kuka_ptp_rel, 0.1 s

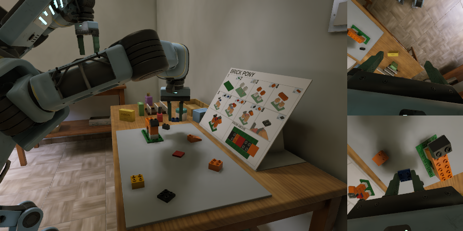R joints -21 134 55 85 113 -81 -9, 592 -340 85, 0 0 -100, -65 76 0, 31. L joints 164 14 -85 75 -57 111 -111, 478 52 334, 0 0 -100, 0 100 0, 110. Torso joints 238. Base. Camera -32 -850 347, 73 61 -30, 64 -77 0

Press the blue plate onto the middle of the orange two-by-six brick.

R: PTP_REL {A1 1.36, A2 0.06, A3 0.86, A4 2.84, A5 0.68, A6 -1.15, A7 0.07}
R: GRIP(19.5)
